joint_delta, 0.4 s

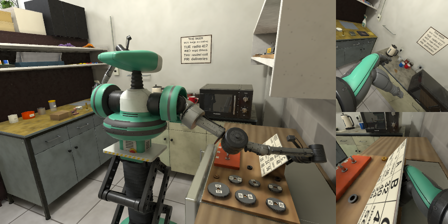R joints -18 58 61 39 98 -102 -52, 193 -671 883, 7 63 -77, 100 -6 3, 31, tips 16 15 108, 16 79 108, 6 44 74, -10 40 66, -22 40 59. L joints 93 50 -28 121 53 -107 120, 470 210 1399, 73 -55 -41, -59 -81 4, 96, tips 15 12 123, 21 -106 124, 4 -106 125, -13 -107 122, -28 -104 102. Torso joints 272. Base. Camera -761 -505 1409, 88 38 -28, 38 -92 -3

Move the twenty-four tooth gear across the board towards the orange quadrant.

R488498498500495480475501t500500500i499500500m500500499r500500500l500500500 B500500500
